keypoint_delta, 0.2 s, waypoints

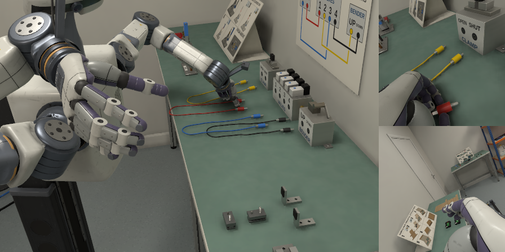R -67 231 451, 92 35 -18, -17 -7 -98, 96, tips 15 -12 123, 21 106 124, 4 106 125, -13 107 122, -28 104 102. L 132 738 1427, 36 93 1, 3 0 -100, 6, tips 18 -29 106, 18 -57 108, 6 -43 75, -10 -40 66, -22 -39 60. Base. Camera 734, -4 50 86, 100 7 0

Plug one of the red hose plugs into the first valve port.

R501500500 L502486498499500508499500495t500491497i502507496m500500498r500500500l501500498 B500500500
